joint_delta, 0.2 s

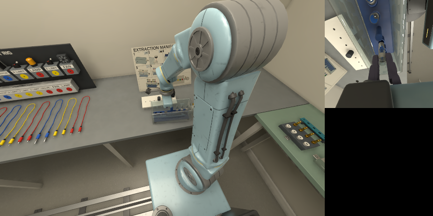R joints -18 9 -12 129 -10 49 90, 406 39 125, 0 -1 -100, -99 15 0, 15. Torso joints 488. Base. Head -15 52. Camera 13 165 608, 60 -16 -79, -26 -97 0

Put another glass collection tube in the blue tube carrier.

R501501500501501498499496 B500500500
